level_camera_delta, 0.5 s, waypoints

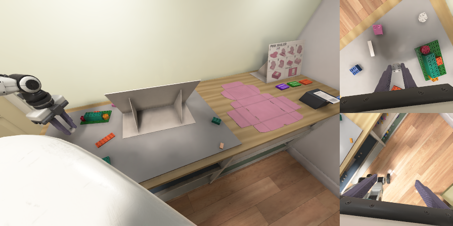R 443 257 -35, 0 100 0, 77 0 -63, 128. L -491 480 353, 1 100 0, 12 0 99, 31. Base. Head 30 46. Camera 563, 0 72 70, 100 0 0

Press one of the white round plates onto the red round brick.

R500500500500500500500 L479496605500476501470 B500500500 E499500
